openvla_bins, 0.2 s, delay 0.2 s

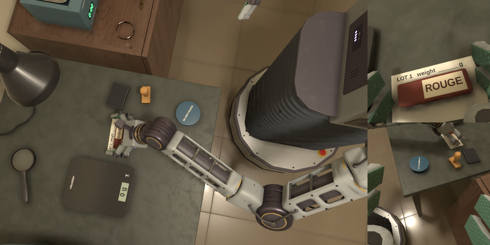R 109 -310 762, -38 73 56, -74 -61 29, 112. L -234 43 964, -73 5 69, 9 -98 17, 108. Camera 1725, 0 -17 -99

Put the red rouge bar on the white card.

128 128 128 128 128 128 255 136 125 107 128 128 128 255
